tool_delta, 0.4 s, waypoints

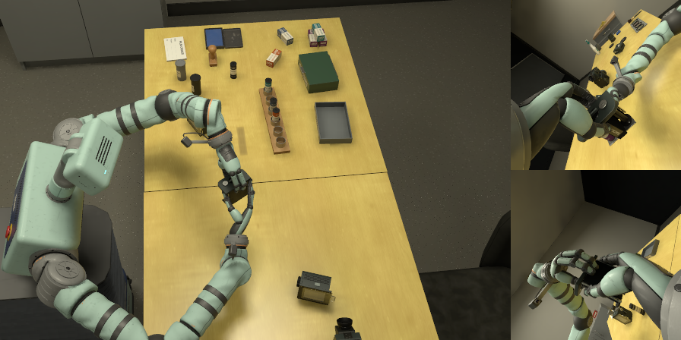R -46 1270 875, -56 -51 66, 77 -3 63, 63, tips 12 29 106, 20 105 96, 3 105 102. L -36 1258 894, 11 98 -14, -57 18 80, 31, tips 12 -17 104, 17 -61 105, 3 -60 105. Camera 2258, 1 80 60, 100 -2 0

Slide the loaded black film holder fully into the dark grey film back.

R500500500500500500483t499510496i499501499m500498500 L502500500500500500485t501486497i500510498m500506498
